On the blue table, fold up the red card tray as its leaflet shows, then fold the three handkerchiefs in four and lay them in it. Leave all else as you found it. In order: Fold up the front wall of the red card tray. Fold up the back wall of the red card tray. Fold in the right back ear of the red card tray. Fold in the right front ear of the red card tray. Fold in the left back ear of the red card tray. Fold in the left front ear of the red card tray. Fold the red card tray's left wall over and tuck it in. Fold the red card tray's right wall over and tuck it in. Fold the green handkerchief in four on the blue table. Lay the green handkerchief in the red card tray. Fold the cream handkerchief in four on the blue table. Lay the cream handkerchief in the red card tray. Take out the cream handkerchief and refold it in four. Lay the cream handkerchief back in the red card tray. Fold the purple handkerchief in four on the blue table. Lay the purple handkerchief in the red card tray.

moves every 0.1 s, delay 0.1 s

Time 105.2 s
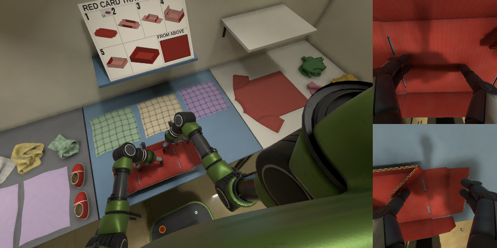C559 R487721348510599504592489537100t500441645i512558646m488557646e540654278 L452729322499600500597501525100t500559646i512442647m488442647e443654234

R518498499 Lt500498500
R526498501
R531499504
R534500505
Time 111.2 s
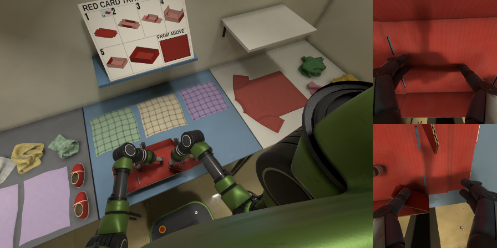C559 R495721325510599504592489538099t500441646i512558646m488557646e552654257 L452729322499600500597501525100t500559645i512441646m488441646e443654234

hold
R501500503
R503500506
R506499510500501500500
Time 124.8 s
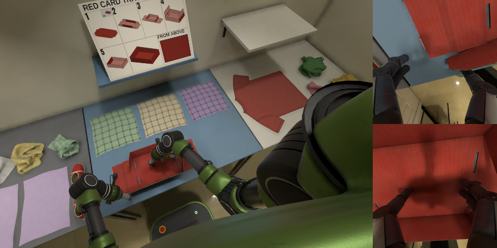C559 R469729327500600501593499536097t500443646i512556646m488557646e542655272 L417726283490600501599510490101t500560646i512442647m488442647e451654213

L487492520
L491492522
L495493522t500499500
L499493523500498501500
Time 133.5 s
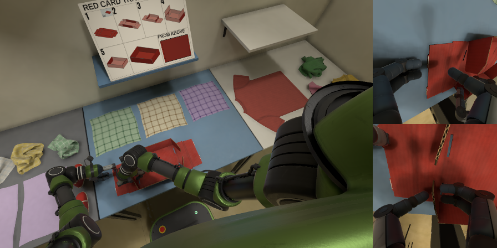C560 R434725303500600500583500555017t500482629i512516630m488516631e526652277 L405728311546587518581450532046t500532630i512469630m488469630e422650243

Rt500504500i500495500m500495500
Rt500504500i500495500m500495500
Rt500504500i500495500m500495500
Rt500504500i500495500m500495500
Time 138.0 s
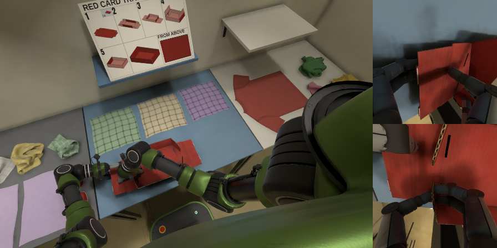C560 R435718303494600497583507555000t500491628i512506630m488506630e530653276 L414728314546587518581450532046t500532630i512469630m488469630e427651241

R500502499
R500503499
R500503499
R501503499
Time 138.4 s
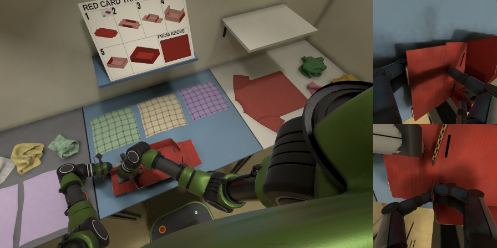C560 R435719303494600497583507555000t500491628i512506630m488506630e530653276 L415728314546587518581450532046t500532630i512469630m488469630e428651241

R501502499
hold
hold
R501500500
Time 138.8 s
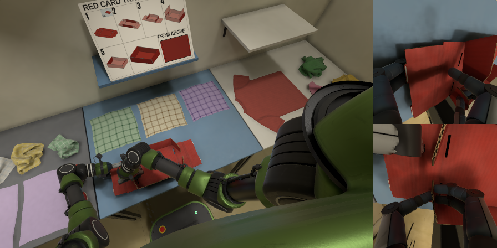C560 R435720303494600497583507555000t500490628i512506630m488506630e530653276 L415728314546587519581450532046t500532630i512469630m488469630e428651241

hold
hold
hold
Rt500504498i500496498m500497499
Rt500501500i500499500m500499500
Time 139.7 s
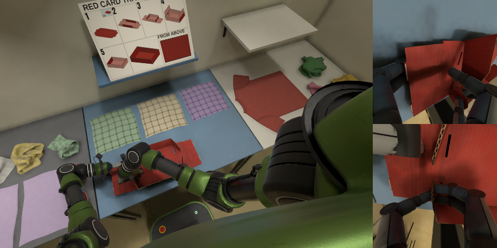C560 R435720303493600497583507555003t500488629i512508630m488508630e529653276 L415728314546587518581450532046t500532630i512469630m488469630e428651241

Rt500484500i500518500m500517500
Rt500478507i500522504m500522504
Rt500474517i500527515m500527515
Rt500484513
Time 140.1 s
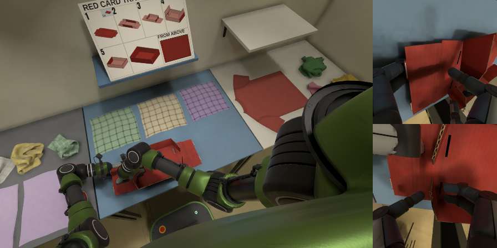C560 R435720303493600497583507555049t500465637i512531636m488531636e530653276 L415728314546587518581450532046t500532630i512469630m488469630e428651241

Rt500492507m500511509
Rm500503502
Rt500499501
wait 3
R501497499
R501494499
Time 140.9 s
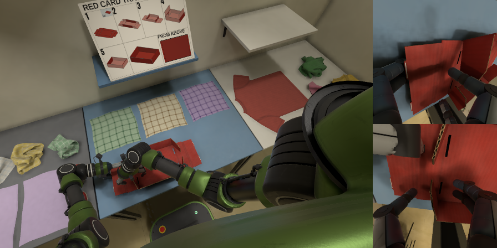C560 R435720303493600497583507555070t500456644i512543645m488543645e530653276 L415728314546587519581450532046t500532630i512469630m488469630e428651241

R502488499
R502482500
R503476500
R505473502
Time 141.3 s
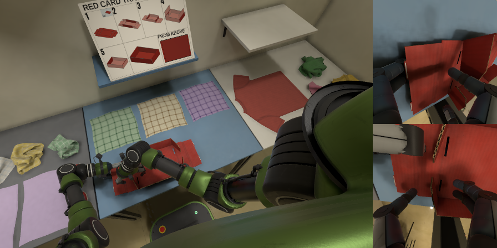C560 R435715303493600497583507555070t500456644i512543645m488543645e530653275 L415728314546587519581450532046t500532630i512469630m488469630e428651241

R510476504500502499500
R518483507501505498500
R525490510501508497500
R529495512501509497500
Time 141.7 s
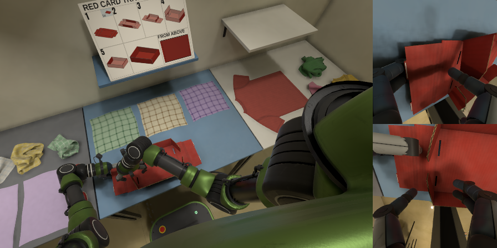C560 R440708306495600498586505551070t500456644i512543645m488543645e534654274 L415728314547587518581450532046t500532630i512469630m488469630e428651241

R531497513501510497500
R532498513501510497500
R531498512501509497500
R531500513501507497500
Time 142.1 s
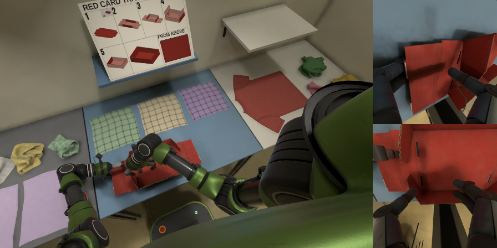C560 R449707310498600499591502541070t500456644i512543645m488543645e539655272 L415728314546587519581450532046t500532630i512469630m488469630e428651241

R532502512
R532504512500502499500
R532506511
R532506512
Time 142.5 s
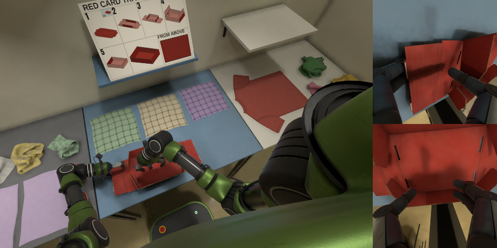C560 R462709315500600500593500537070t500456644i512543645m488543645e546655268 L415728314546587519581450532046t500532630i512469630m488469630e428651241

R531507511
R528509510
R523514508
R516521506
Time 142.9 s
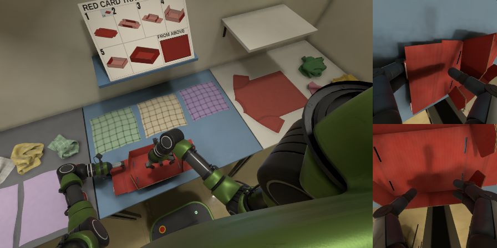C560 R470711318500600499593501537070t500456644i512543645m488543645e548655265 L415728314546587519581450532046t500532630i512469630m488469630e428651241

R510526503
R505527501
R503523500
R502518500
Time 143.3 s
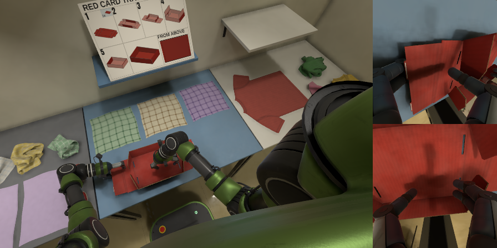C560 R474720320500600499593500537070t500456644i512543645m488543645e549655264 L415728314546587518581450532046t500532630i512469630m488469630e428651241

R502512500
hold
hold
hold
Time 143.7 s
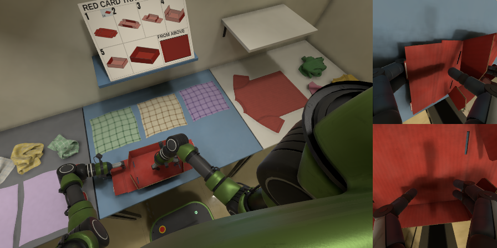C560 R474724320500600500593500537070t500456644i512543645m488543645e549655264 L415728314546587518581450532046t500532630i512469630m488469630e428651241

R500500499
R500502499
R500504499
R500505499
R500507499
R501508499
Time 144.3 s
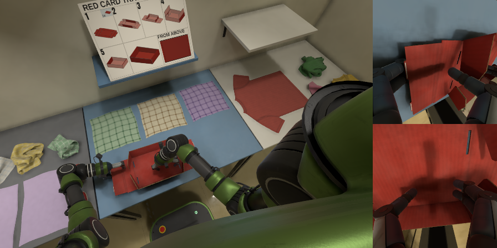C560 R474726320500600500593500537070t500456644i512543645m488543645e549655264 L415728314546587518581450532046t500532630i512469630m488469630e428651241

R501508499
R500506500
R500505500
R500504500
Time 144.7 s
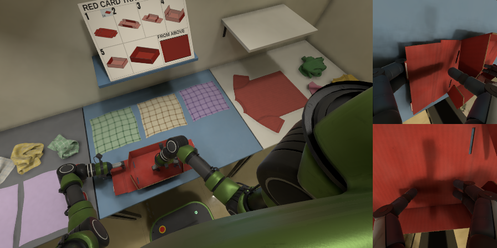C560 R474728320500600500593500537070t500456644i512543645m488543645e548655265 L415728314546587518581450532046t500532630i512469630m488469630e428651241

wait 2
R501501499
hold
Lm500500501
hold
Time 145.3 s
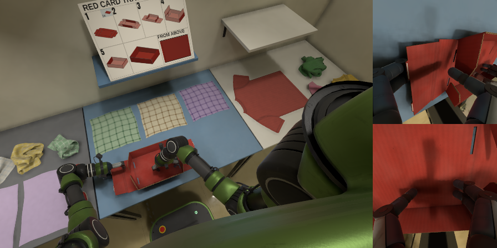C560 R474729320500600500593500537070t500456644i512543645m488543645e548655265 L415728315547587519581450532047t500532630i512469631m488469631e428651241

R501504499
R501505499
R501506499 Li500501500m500501499
R501507499m500500501
hold
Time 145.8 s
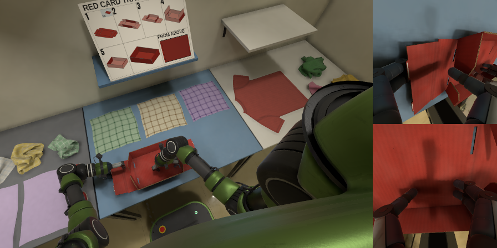C559 R474729320500600500593500537070t500456644i512543645m488543645e548655265 L415728315547587519581450531047t500532630i512469631m488469631e427651242

hold
Ri500499501
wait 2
Rt500499500
Rm500499501
hold
Ri500498501 Li500501500
hold
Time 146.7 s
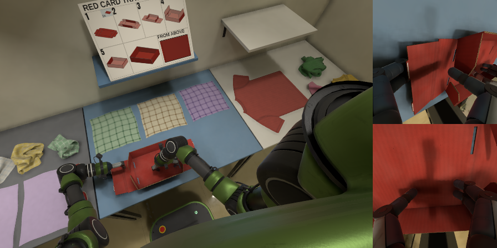C559 R473729320501600500593499537070t500456644i512543645m488543645e547655266 L415728315546587519581450531046t500532630i512469631m488469631e427651242

hold
L500495499
L499491498
L501485499499500502500
Rt500499501 L505480500498500504500
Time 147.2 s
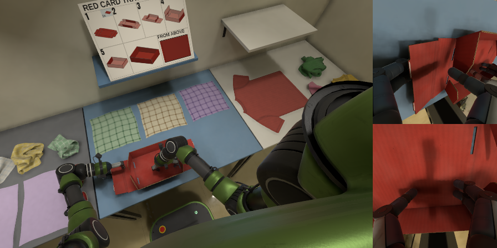C559 R473729320501600500593499537070t500456644i512543645m488543645e547655266 L415727315546587519581450531046t500532630i512469631m488469631e428652241

L510476502498500506500i500501499
Ri500498501m500499501 L513475503497500507500
L517476503497500507500
L519478504497500508500
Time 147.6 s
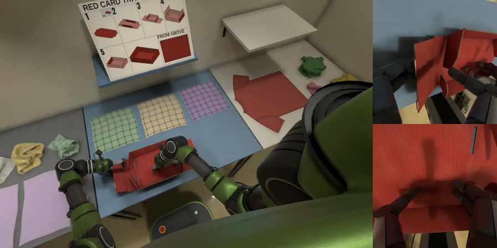C559 R473729320500600500593500537070t500456644i512543645m488543645e547655266 L418718315539591515585458533046t500532630i512469631m488469631e434653236

L521480504497500508500
Ri500498501m500499501 L522483505497500507500
L523485506497500507500
L524488506498500506500
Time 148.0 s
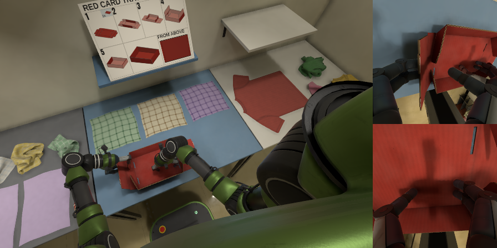C559 R473729321500600500593500537070t500456644i512543645m488543645e547655266 L426712317530595512588468534046t500532630i512469631m488469631e439654232

L525490507498500505500
L526492507498500504500
L524495507499500503500
L522496507
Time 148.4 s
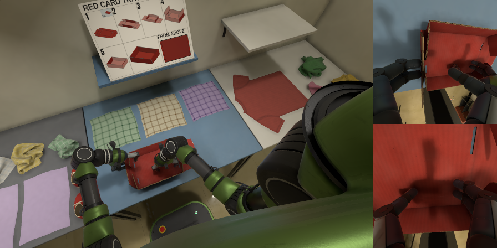C559 R473729321500600500593499537070t500456644i512543645m488543645e547655266 L434709319525596509590474535046t500532630i512469630m488469631e441655230

L519498507
L518500507
L516502506
L514504506i500502500
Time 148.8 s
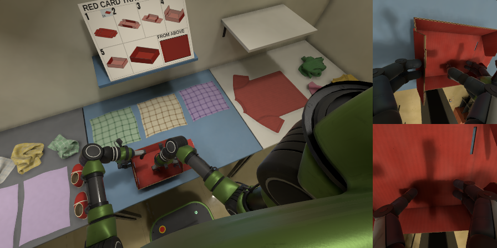C559 R473729321500600500593499537070t500456644i512543646m488543645e547655266 L440709321524597509590474535047t500532630i512469630m488469631e442655230

Rt500498500 L512505505
L510504504m500502500
L506503503
Ri500498500
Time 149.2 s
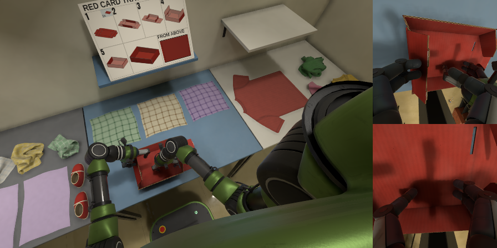C559 R473729321501600500593499537070t500456644i512543646m488543645e547655266 L444710323524597510590474535047t500532630i512468631m488468631e442655230

hold
hold
Lm500502499
hold
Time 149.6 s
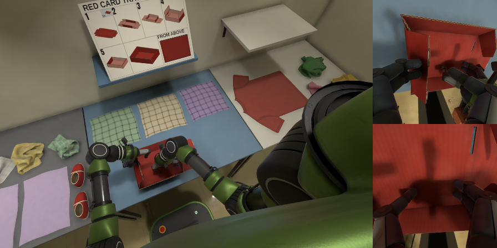C559 R473729321501600500593499537070t500456644i512543645m488543645e547655266 L444710323524597510590474535046t500532630i512469631m488469631e442655230

L500500500t500493500i500501500m500501500
Rt500499500 L499500499499500501500t500488500m500500501
Rm500500501 L498500497499500502500t500488500i500501500
R501507499500500501500m500501500 L497500496t500494500
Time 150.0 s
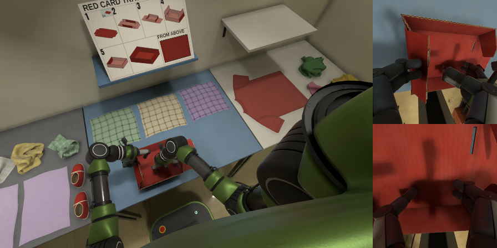C559 R473729321501600500593499537070t500456644i512543645m488543645e547655266 L444710323523597509590475535038t500524630i512469631m488469630e442655230

L498500496t500501498i500503499m500503499
L498499496
L499499496t500499499i500506499m500507499
Rm500500501 L499498496
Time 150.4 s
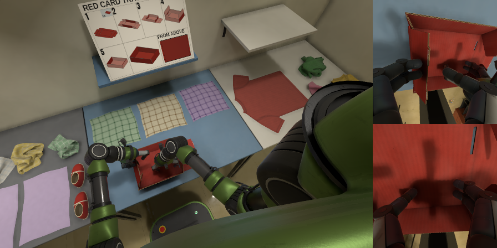C559 R473729320500600500593500537070t500456644i512543645m488543645e547655266 L443710322522597509590476535035t500523628i512470630m488470630e442655229

L500498497
L500498497i500503500
Rt500499501 L500498497t500499500i500503500m500503500
L500497498t500498500
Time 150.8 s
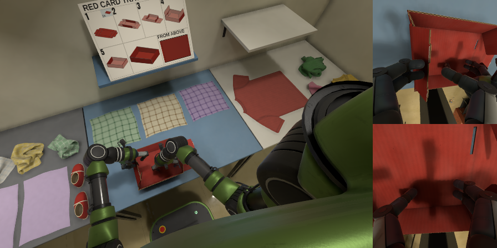C559 R473729320500600500593499537070t500456644i512543645m488543645e548655266 L442709320522597509590476535029t500520628i512474630m488474630e443655228

Lm500503500
L501498499i500502500
Lt500499500i500503500
Lt500499500m500503500
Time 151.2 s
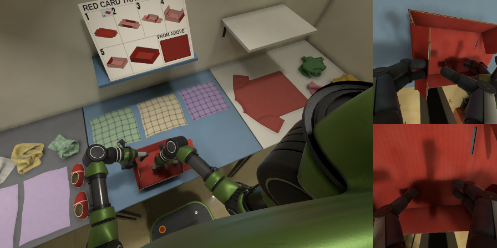C559 R473729321500600500593500537070t500456644i512543645m488543645e547655266 L442708320522597509590476535025t500518628i512476630m488476630e443655228

Lt500498500m500503500
Li500503499m500503499
Ri500497501 Lm500503499
Lt500499500m500503499
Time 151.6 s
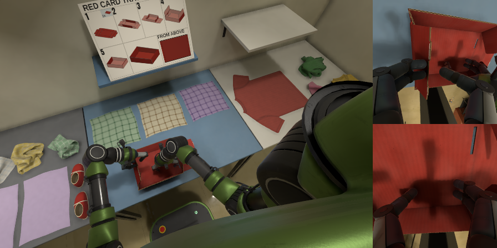C559 R473729321500600500593500537070t500456644i512543645m488543645e548655266 L442708320522597509590476535022t500516628i512478630m488478630e443655228

Lt500499500i500503500
hold
hold
L501499501t500502500i500501500
L501497501t500506501i500499500m500499500
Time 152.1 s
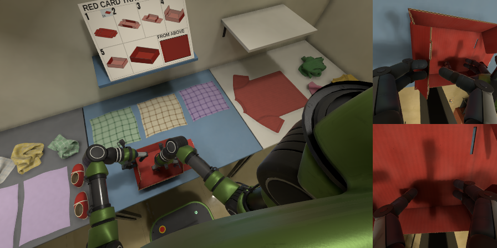C559 R473729321500600500593500537070t500456644i512543645m488543645e547655266 L442708320522597509590476535020t500515628i512479630m488479630e443655228

L502496501t500509501i500498500m500498500
Rt500499500 L503496501t500507501
L504497502i500499500m500498501
L504498502
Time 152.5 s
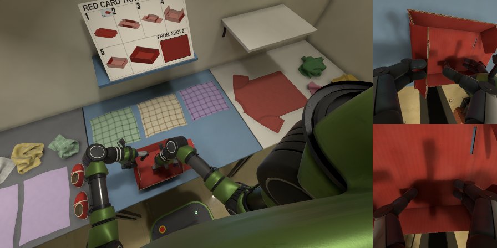C559 R473729321500600500593500537070t500456644i512543645m488543645e547655266 L443707320522597509590476535030t500523629i512476631m488477630e443655228

L505499502
L505501502m500501500
L505502502
L505504502i500501500
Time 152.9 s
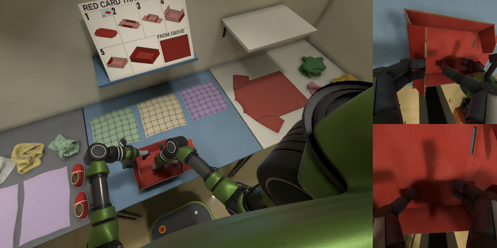C559 R473729321500600501593499537070t500456644i512543645m488543645e548655266 L444707321522597509590476535032t500524629i512475631m488475631e443655228

Rm500501501 L505504502m500503499
L505504502
L504503502
Lm500503499
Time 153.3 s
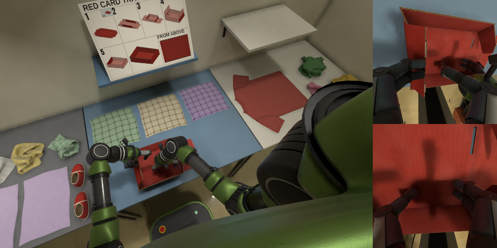C559 R473729321500600501593499537070t500456644i512543645m488543645e547655266 L446708321522597509590476535032t500524629i512476631m488475631e443655228

hold
Lm500504499
hold
hold
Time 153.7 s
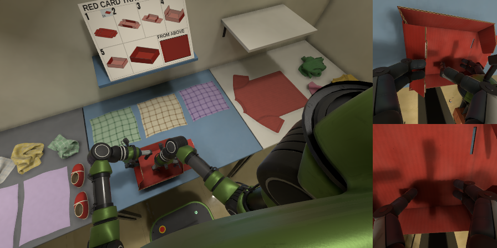C559 R473729321500600501593499537070t500456644i512543645m488543645e547655266 L446708321522597509590476535031t500524629i512477630m488476630e443655228

L500499500
L500498500m500499500
L500498500m500498501
L501498500
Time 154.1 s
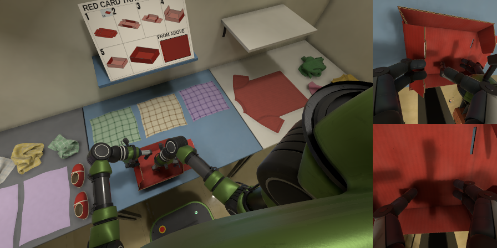C559 R473729321500600501593499537070t500456644i512543645m488543645e547655266 L446707321522597509590476535030t500524629i512476630m488478630e443655228

L502498501
hold
L503500501
L503501501
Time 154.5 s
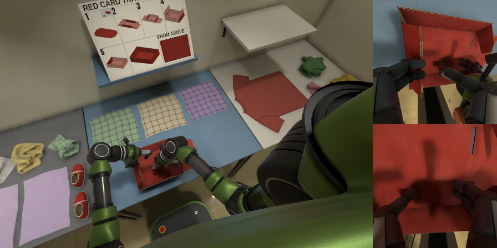C559 R473729321500600501593499537070t500456644i512543645m488543645e547655266 L447707322522597509590476535031t500524629i512476630m488477631e443655228

Rt500499500 L503502501m500499500
L503504502
L503505501
Ri500498500 L502505501i500500501
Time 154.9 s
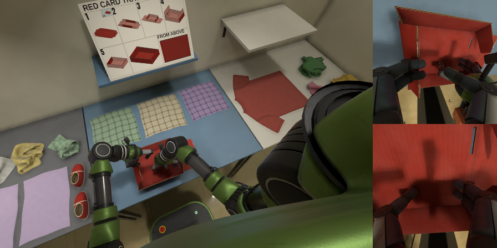C559 R473729321501600501593499537070t500456644i512543645m488543645e547655266 L448707322522597509590476535030t500524629i512477630m488477630e443655228

Lm500499501
hold
Lm500498501
Rm500502501 L500503500
